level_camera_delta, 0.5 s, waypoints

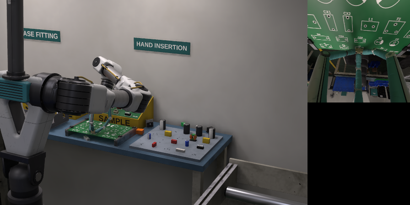R -275 753 1987, -27 83 -49, 63 -23 -74, 9, tips 0 -16 198, 12 10 198, -1 0 194. Base. Camera 1604, 0 30 95, 100 0 0

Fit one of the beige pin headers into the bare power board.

R499516498500501499518t499528489i473468482m520491489 B500500500
